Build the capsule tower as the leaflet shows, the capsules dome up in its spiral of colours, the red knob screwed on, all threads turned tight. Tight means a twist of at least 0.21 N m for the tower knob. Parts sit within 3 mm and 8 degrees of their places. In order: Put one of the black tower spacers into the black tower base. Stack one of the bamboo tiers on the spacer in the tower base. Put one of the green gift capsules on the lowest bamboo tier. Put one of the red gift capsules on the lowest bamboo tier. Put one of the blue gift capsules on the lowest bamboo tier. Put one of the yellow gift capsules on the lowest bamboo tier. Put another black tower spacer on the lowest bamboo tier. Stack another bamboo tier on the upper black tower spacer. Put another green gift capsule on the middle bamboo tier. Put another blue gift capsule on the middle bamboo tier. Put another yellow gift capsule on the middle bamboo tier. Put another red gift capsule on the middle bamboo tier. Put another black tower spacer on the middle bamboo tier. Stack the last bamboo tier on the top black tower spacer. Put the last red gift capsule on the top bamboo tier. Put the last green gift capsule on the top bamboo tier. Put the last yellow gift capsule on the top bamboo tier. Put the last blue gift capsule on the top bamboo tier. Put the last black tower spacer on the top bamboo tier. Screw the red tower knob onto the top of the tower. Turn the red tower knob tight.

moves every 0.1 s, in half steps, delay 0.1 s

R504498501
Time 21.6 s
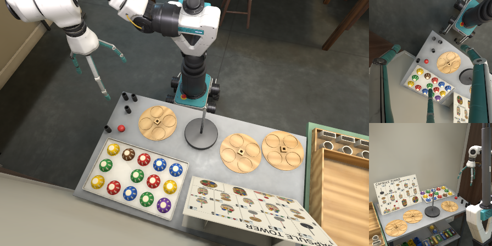C566 R426649371500600500597500477175t500404700i583548700m417548700e391586453

R503494503
R503486503e508484509
R503474505e518464516
R505462506498500501500e526446520
R505454506e526436518
R503446503e527430516
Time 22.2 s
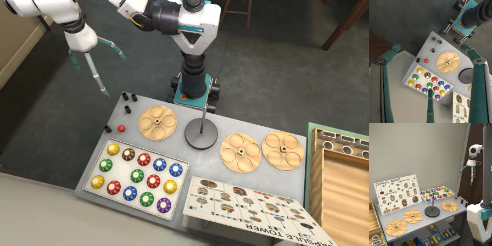C566 R426646371500600500597500477175t500404700i583548700m417548700e395581455

R503438503e529426515
R503432503e530426513
R501438502e526432512
R502442501e521438508
R502450501e515442506
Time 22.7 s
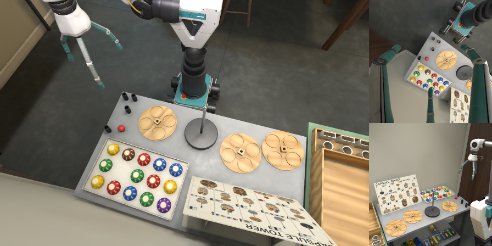C566 R426633372500600499597500477175t500404700i583548700m417548700e402564459

R502450501e513442506
R501448502e513440506
R504446501e515440506
R504446501e513442504
R504450501e512444503
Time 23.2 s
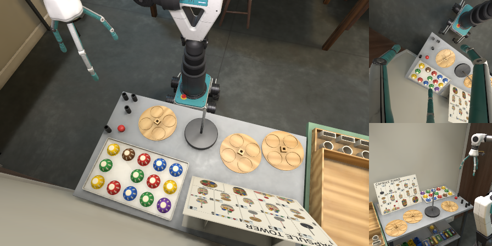C566 R426622372500600499597500477175t500404700i583548700m417548700e406550460

R502448501e510444503
R502446501e508444502
R502444499e506446500
R502448499e502450499
R502452499e499454498
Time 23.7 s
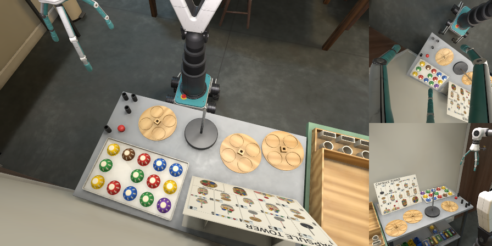C566 R426609371500600499597500477175t500404700i583548700m417548700e410535460

R502450501e496456499
R504448501e494456498
R504448501e494454498
R504448501500500500500e494454498
R502448501e495454496
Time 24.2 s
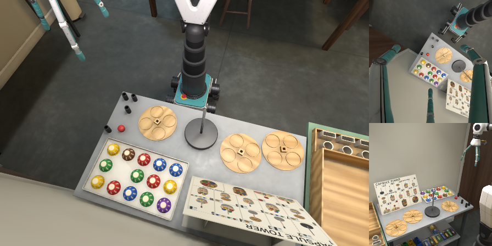C566 R426600371500600499597500477175t500404700i583548700m417548700e410526460

R502448501e495454496
R502448501e495454496
R502450501e494454498
R504452501500500500500e494454498
R504458501e492456498
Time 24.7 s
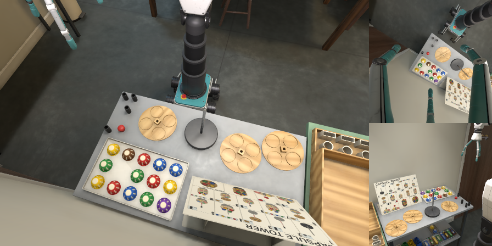C566 R426589371500600500597500477175t500404700i583548700m417548700e410515460

R504466501e492462498
R502476501e492476498
hold
hold
hold
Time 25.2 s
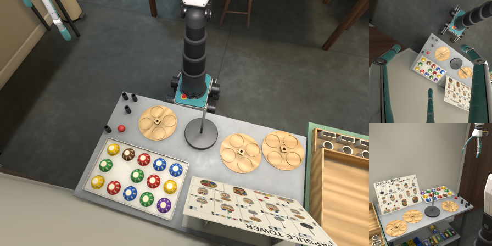C566 R425582371500600500597500477175t500404700i583548700m417548700e410507459

hold
B500500501
B501502509
B503505523
B504508538
R509498496 B505510551
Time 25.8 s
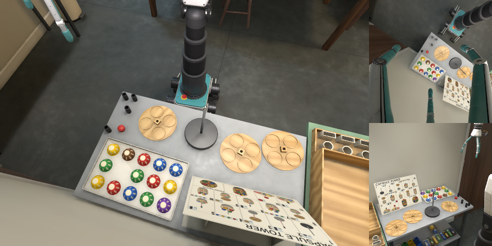C566 R428582368500600499598499480175t500404700i583548700m417548700e411507455

B507513561
B508514569
B508515574
B507515574
B507515570
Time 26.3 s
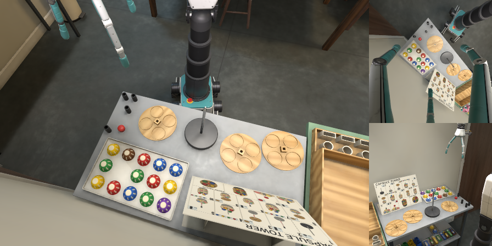C566 R460582346500600500600500502175t500404700i583548700m417548700e422507427

B507513564
B506511554
B505508542
B503505527
hold
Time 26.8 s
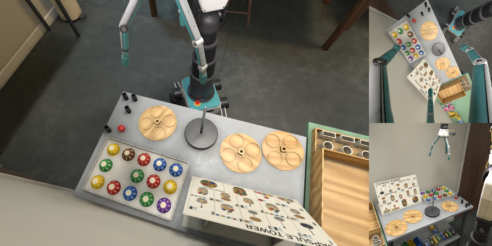C566 R495582332500600500597500525175t500404700i583548700m417548700e439508403

hold
hold
hold
hold
hold
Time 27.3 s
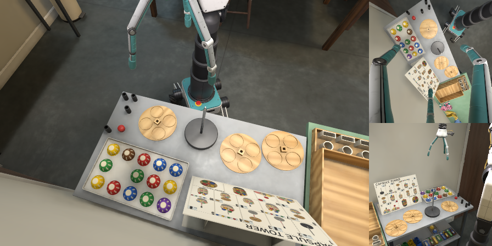C566 R495582332500600500597500526175t500404700i583548700m417548700e439508402

hold
hold
hold
hold
R496506505498498499500t500505500i495497500m505497500
R490518507498496499500t500511500i491495500m509495500e464522496
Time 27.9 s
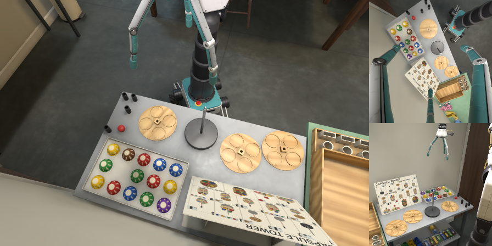C566 R496582332500600500597500526175t500404700i583548700m417548700e440507402

R474540511495490496500t500512500i490494500m510494500
R456560514493486494500t500511500i491495500m510495500
R439582518491480493500t500511500i490495500m510495500
R429596523490476493500t500511500i491495500m509495500
R426608527489474495500t500511500i491494500m509494500
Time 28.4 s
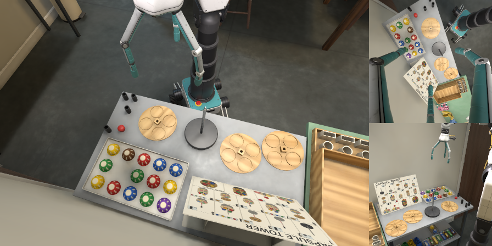C566 R489592333503600496594498533145t500421700i569540700m432540700e428514404

R426610527489474495500t500511500i491494500m509494500
R426610527491474495500t500511500i490494500m510494500e396612528
R426610527490472497500t500511500i490495500m510495500e397626531
R426610527490472497500t500511500i490495500m510494500e404638537
R428610527490474499500t500511500i490494500m510494500e415632548
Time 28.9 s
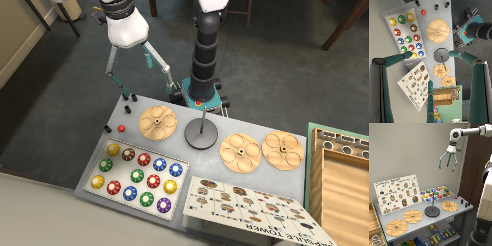C566 R472617338510599490586497552109t500440700i553531700m447531700e405535410

R432608528490474499500t500511500i490494500m510494500e437602559
R435606529489474501500t500512500i490494500m510494500e459556569
R437608532489474501500t500512500i490494500m510494500e476516576
R433610537489474501500t500512500i490494500m510494500
R432612541487474501500t500512500i489494500m511494500
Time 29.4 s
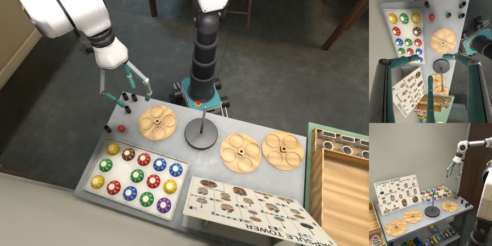C566 R456641343514598484573501568072t500459700i538522700m463521700e392554423

R432612543488474499500t500512500i489494500m511494500
R436612548488474499500t500506500i495497500m505497500
R439612551487474501500t500504500i495497500m505497500
R445612559485472502500t500504499i495497499m505497499
R450610565485472502500t500501500i498499500m502499500
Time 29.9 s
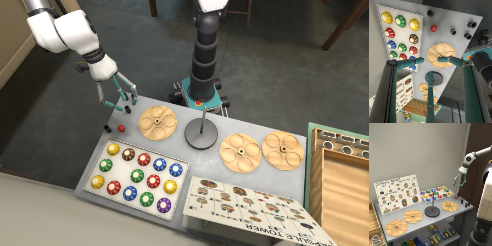C566 R442666351519596478558507581043t500473700i525514700m475514700e391553435

R456608573484474499500i499499500m501500500
R460606574484476499500
R468596568485480500500
R478582556487482501500
R489562538492488500500
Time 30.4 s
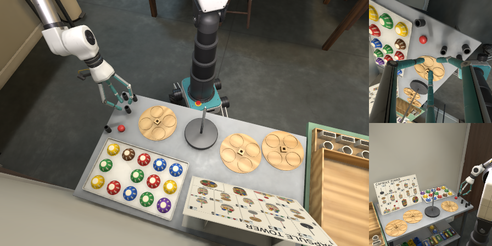C566 R432690365525593471541517590038t500474700i522512700m478513700e389557442

R496544522
R501526511
R503512503
hold
hold
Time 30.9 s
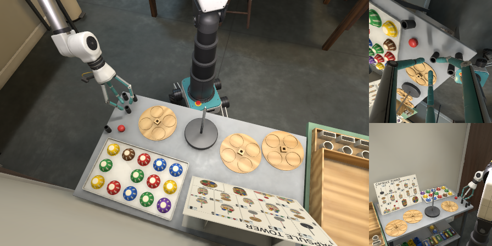C566 R431700370527591469536520591038t500474700i522512700m478513700e388564444

hold
R504498499
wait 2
R506496500
R508496500
hold
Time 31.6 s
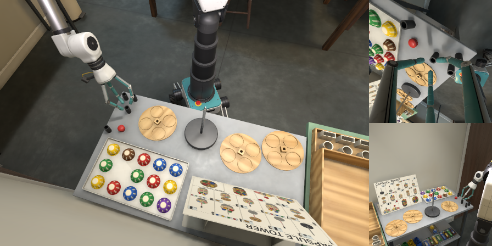C566 R431700370527591469536520591038t500474700i522512700m478513700e388563443

hold
hold
R504512499
R504528499498498501500
R504536499
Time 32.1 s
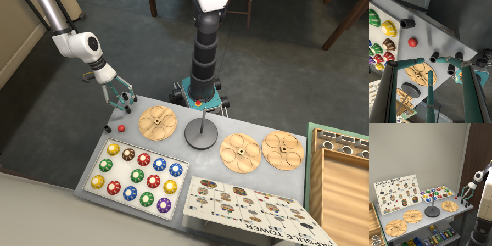C566 R431701370527591469536520591038t500474700i522512700m478513700e388564443

R504534499
R504524499
R504518501
hold
hold
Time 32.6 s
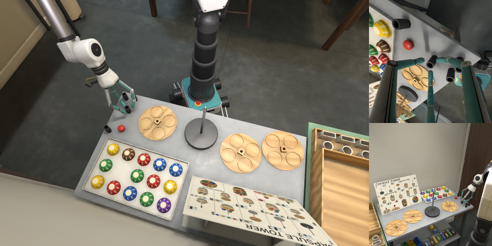C566 R431708370527591469535521591038t500474700i522512700m478513700e387569439

hold
R506498500t500503500i497499500m502498500
Rt500506500i495498500m504497500
Ri495498500m504497500
Rt500506500i496497500m505498500
Rt500506500i496497500m505498500
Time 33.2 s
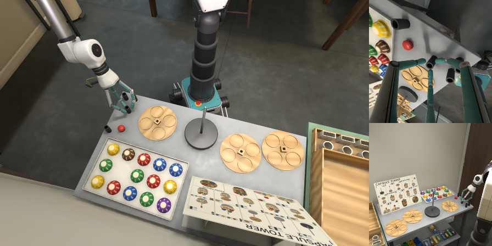C566 R431708370527591469536521591028t500480700i518511700m482510700e387569439

Rt500506500i496497500m505498500
Rt500502500i495497500m504497500
Rt500504498i496497498m504497498
Rt500508497i491495496m509494496
Rt500512495i486492494m514492494
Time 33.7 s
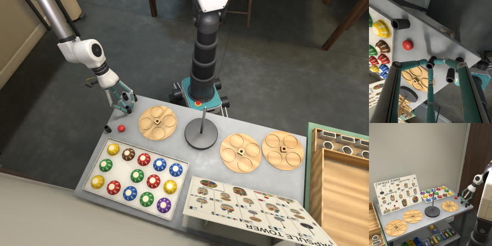C566 R431708370527591469536521591020t500484700i515508700m485508700e387569439

R504496499
R504488499
R504478499t500510497
R504468501m513491495e502490523
R504466501e503490526
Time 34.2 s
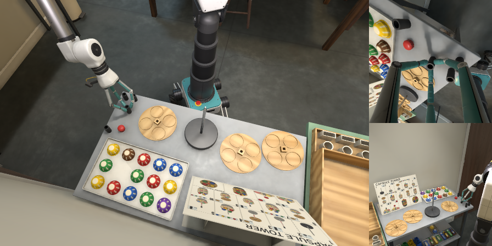C566 R431707370527591469536521591018t500486698i514508699m487509699e387568439

R504474501e502496521
Re501504513
hold
hold
hold
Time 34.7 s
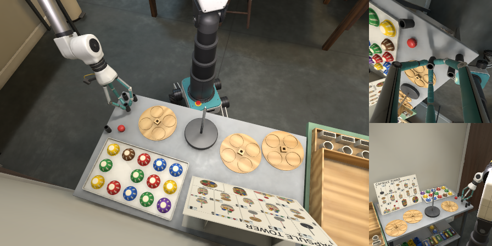C566 R431703370526591469536521591018t500486698i514508699m487509699e387565442

R504480499
R507462496
R519450485502498501500
R534448468504494501500e502484486
R553446447505490504500e500492465
R567440432505488504500
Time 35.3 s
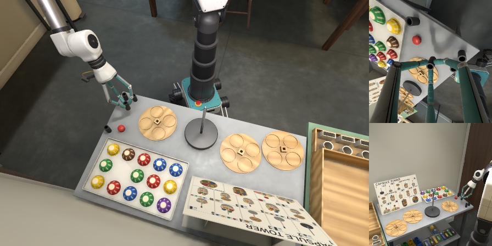C566 R433696368527591470534520592018t500486698i514508699m487509699e388561442

R578434425505486504500
R584430424505486504500
R587430427503484505500
R593430431503484505500
R595428438503484503500
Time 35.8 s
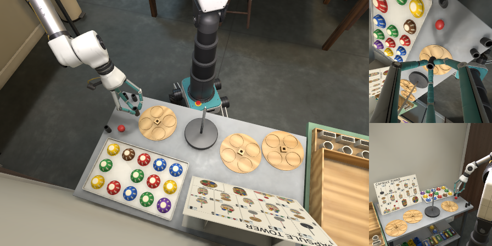C566 R451680351527593476523518596018t500486698i514508699m487509699e388566428

R597426445503484503500
R601426454503484503500
R604426463501484502500t500509498i486492495
R608426473501486502500
R608426479501486502500
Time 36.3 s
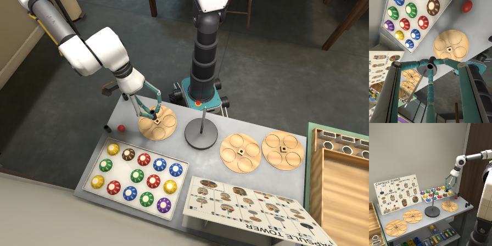C566 R470667341527594481512516598018t500486699i514508699m487509699e389579415

R610426486503486503500
R611428490503484503500e557572389
R614428495503484503500e568562386
R613432497503484503500
R606438499504486501500
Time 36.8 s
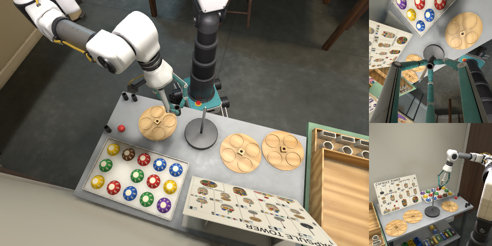C566 R494651337527595486500514599018t500485699i513508699m486508699e399598391

R598448501504488501500
R576460503504492501500
R557472504502494501500
R536486504502496501500
R524496503
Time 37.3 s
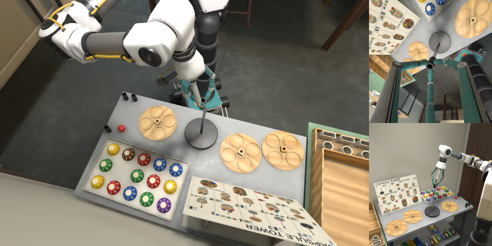C566 R513641337527596491492511599018t500485699i513508699m486508699e417604371

R513502504
hold
R503502503
R501500502
hold
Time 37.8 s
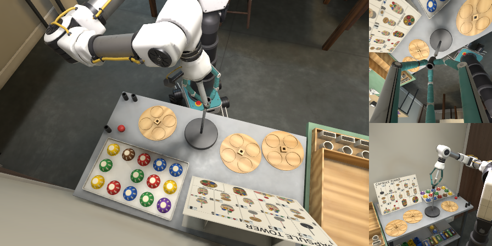C566 R516641337527596492491511599018t500485699i513508699m486508699e419605369

hold
hold
Ri487491495m514492495
hold
R501498504
R500498506
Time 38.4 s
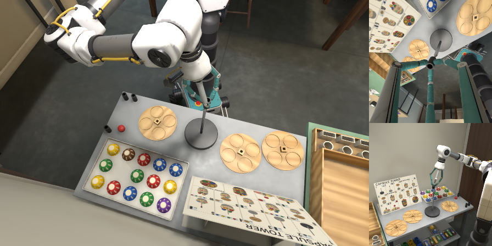C566 R516641337527596492491511599018t500485699i514508699m487508699e419605369

hold
R500496506
hold
hold
R501498502500498500500
R503504503
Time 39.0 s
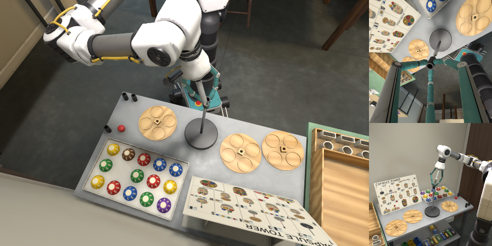C566 R516641338527596492491511599018t500485699i514507699m487508699e419605369

R503516505496498501500
R502530507493500502500
R500538506
R500542506i486493495m513491495
R501550502
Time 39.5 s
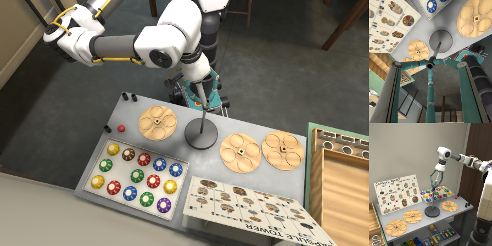C566 R516646338526596489490514599018t500485699i514507699m487508699e417607371

R501562502
R501584502499500498500t500508498i488493496m511493496
R501602504t500506498i491494496m509494496
R499614504497500495500
R501616504497500495500t500507498i490495496
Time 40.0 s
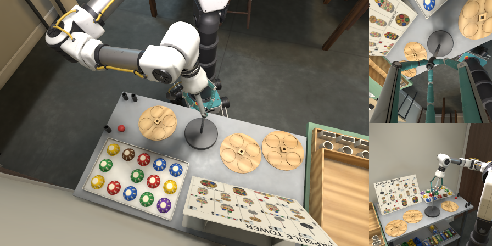C566 R516664338527596489490514599018t500485699i514508699m486508699e414613377

R501618504497500495500m509494497
R501616502497500495500
R499616502e491526524
R501608502
R501590504
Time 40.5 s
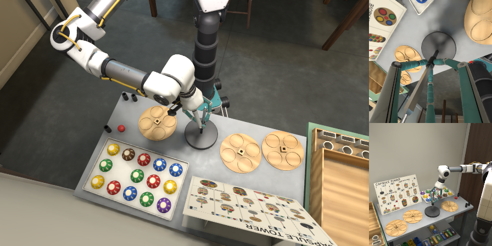C566 R516687338530595488491515598018t500485699i514508699m486508699e412619382

R503566505
R501542502
R501524502
hold
hold
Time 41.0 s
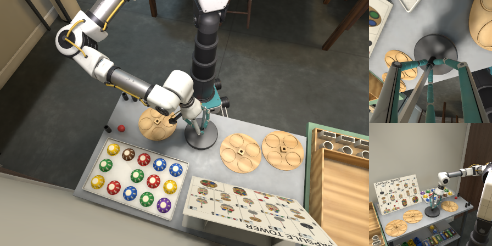C566 R516702338531594488491516598018t500485699i514508699m486508699e413623383

hold
Rt500507498i492495497m509495497
Rt500503499i497498499m504498499
Rt500499500i500501500m499500500
Ri501501500m499500500
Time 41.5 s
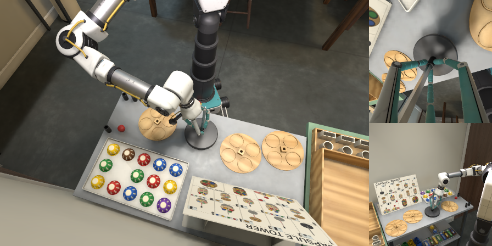C566 R516703338531594488491516598019t500485699i514508699m486508699e413623383

Rt500498500i501501500m498501500
Rt500498500i502501500m498501500
Rt500495500i504502500m496502500
Rt500493500i506503500m495503500
Rt500494500
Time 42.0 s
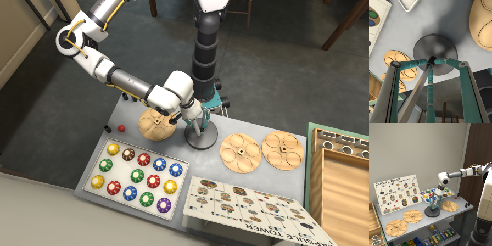C566 R516703338531594488491516598028t500479700i518510699m482510699e413623383

Rm497502500
hold
R492492506
R480484513
R471478515499500502500
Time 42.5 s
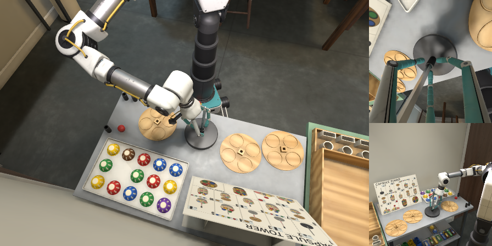C566 R515702339531594488491516598037t500475700i522512699m478513699e413623384

R467478513
R467482505
R462486495501498504500t500499500i501501500m499501500
R454492472504498507500
R445494447505500512500
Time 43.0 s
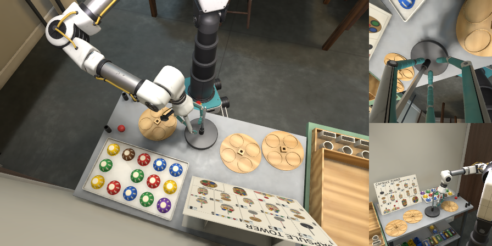C566 R507699340529595488490515598039t500474700i522513699m477513699e408618387

R458498423506504514500
R483500408506508514500
R526502410508510515500
R566502423508512515500
R599502445506512514500
